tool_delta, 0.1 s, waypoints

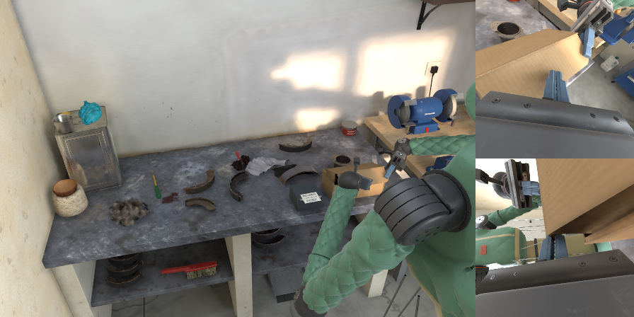R 633 1076 1390, -60 26 -76, -7 93 37, 4. L 519 1062 1355, 52 50 69, 80 0 -60, 0. Base. Camera 1209, -2 57 82, 100 4 0

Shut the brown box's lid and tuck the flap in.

R500499500500500500499 L499499501500500500505 B500500500
